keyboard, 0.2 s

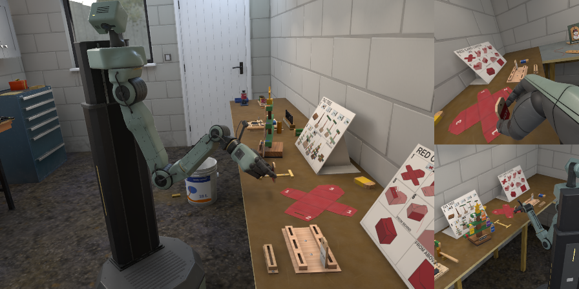R 180 504 1135, 77 63 3, 2 2 -100, 20, tips 19 29 148, 20 84 150, 8 54 76, -13 51 67. Base. Camera 601, -2 32 95, 100 6 0

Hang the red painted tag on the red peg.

> a11 f1 w45 x15
